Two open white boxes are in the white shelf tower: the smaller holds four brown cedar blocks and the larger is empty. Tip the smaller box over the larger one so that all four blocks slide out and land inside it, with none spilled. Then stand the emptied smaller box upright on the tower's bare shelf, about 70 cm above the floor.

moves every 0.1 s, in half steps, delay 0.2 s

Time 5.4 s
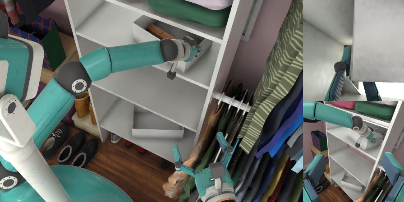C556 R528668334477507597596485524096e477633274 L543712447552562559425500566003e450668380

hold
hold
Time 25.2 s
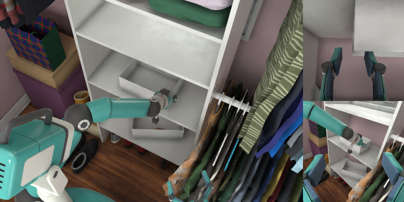C556 R528728334477507597596485524096e477693274 L522785447537561570412500547052e440720381

L456472420498500501500
L461472427
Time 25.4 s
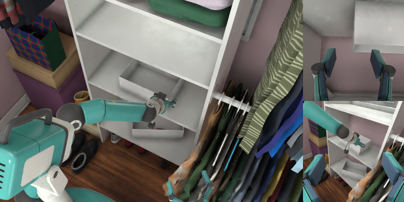C556 R528728334477507597596485524096e477693274 L516781437538561570412500548065e435713377

L467472436
L476478454
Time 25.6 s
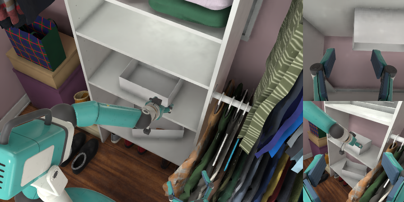C556 R528728334477507597596485524096e477693274 L512778429538561570412500548065e431708372

L485486472
L493492488
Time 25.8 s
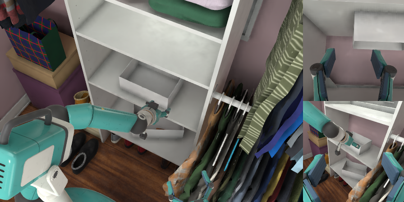C556 R528728334477507597596484524096e477693274 L510776425537561570412500548065e428705369

hold
hold
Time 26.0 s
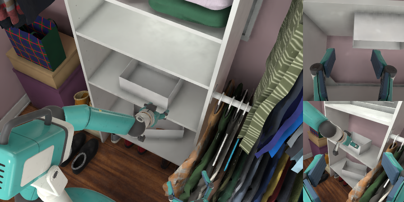C556 R528728334477507597596485524096e477693274 L510775424537561570412500547065e427704369

L500498500
hold
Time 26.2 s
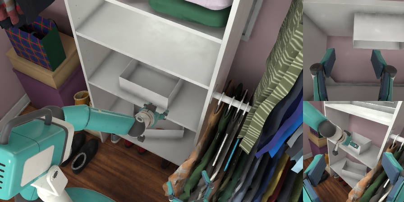C556 R528728334477507597596485524096e477693274 L510775424537562569412500547065e427704369

hold
hold
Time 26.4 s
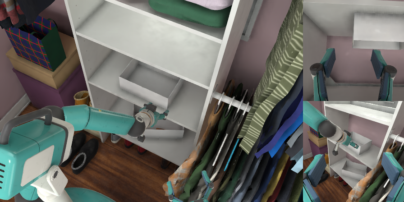C556 R528728334477507597596485524096e477693274 L510775424537562569412500547065e427704369

hold
hold
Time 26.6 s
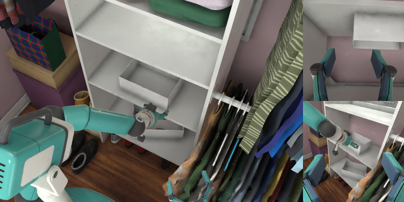C556 R528728334477507597596485524096e477693274 L510775424537562569412500547065e427704369

hold
hold
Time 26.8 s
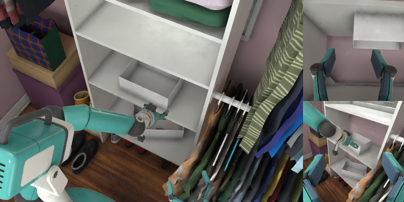C556 R528728334477507597596485524096e477693274 L510775424537562569412500547065e427704369

done
